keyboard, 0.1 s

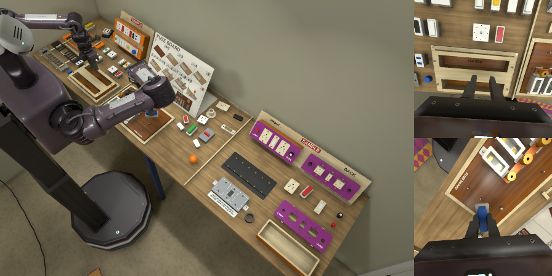R -277 1151 881, 0 100 -1, -7 1 100, 17. L -625 1139 1185, 0 100 0, 75 0 -67, 28. Base. Camera 1270, 0 85 53, 100 0 0

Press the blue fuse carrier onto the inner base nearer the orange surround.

R> x17 B 0 18 0.0
